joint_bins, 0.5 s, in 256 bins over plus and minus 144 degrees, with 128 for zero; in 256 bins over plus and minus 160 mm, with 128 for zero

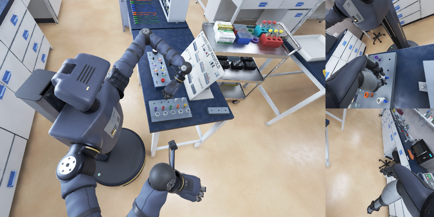R joints 104 53 -70 119 79 -97 62, 486 -201 1034, 0 0 -100, 100 0 0, 96, tips 15 -12 123, 21 106 124, 4 106 125, -13 107 122, -28 104 102. L joints -44 107 41 113 137 -84 -95, 355 305 877, 0 0 -100, 56 83 0, 4, tips 15 -36 124, 24 -55 125, 6 -55 126, -10 -40 59, -21 -39 54. Torso joints 544. Base. Camera 349 -263 1663, -1 51 -86, 98 17 9

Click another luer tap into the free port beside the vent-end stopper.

128 128 128 128 128 128 128 255 128 128 128 128 128 128 128 128 128 128 128 128 128 128 128 135 94 147 143 113 118 173 0 128 125 126 128 130 128 128 130 127 128 127 126 128 127 127 127 128 128 128
